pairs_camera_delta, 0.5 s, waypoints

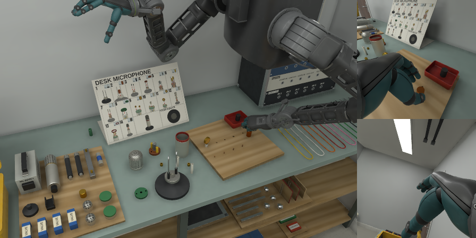R -258 -280 960, -58 81 -12, -57 -51 -64, 96, tips 15 -12 123, 21 106 124, 4 106 125, -13 107 122. L 340 32 1456, 4 32 95, 99 9 -7, 36, tips 15 -21 124, 24 -73 126, 6 -72 126, -10 -40 66. Base. Camera 1009, 2 -78 -62

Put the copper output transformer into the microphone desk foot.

R: position x=+0 y=+0 z=+0 rotation rx=+0.0 ry=+0.0 rz=+0.1 thumb thumb_x=+0 thumb_y=+0 thumb_z=+0 | L: position x=+0 y=+9 z=+4 rotation rx=-0.2 ry=-0.5 rz=-0.4 grip=+1 thumb thumb_x=+0 thumb_y=+0 thumb_z=+0 ring ring_x=+0 ring_y=+0 ring_z=+0 | base forward=+0 left=+0 turn_left=+0.0
